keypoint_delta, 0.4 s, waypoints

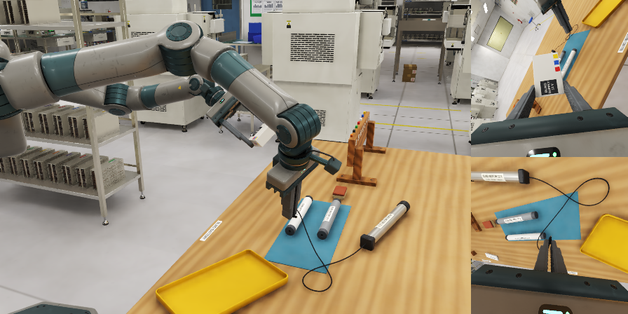R 118 468 899, 1 92 40, -68 30 -67, 7. L 63 378 1227, 69 48 -54, -70 65 -31, 69. Camera 569, -1 34 94, 100 2 0

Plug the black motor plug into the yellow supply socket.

R461491510470481531496485533 L488515483510470484488474475
